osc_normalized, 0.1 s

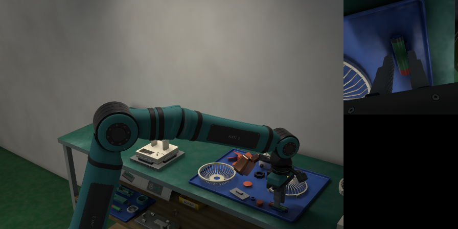R 713 -291 36, 0 0 -100, -98 -19 0, 23. Camera -291 -1006 863, 57 73 -38, 78 -63 -5

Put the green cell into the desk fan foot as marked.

[0.000, 0.000, -0.008, 0.000, 0.000, 0.000, 0.59]
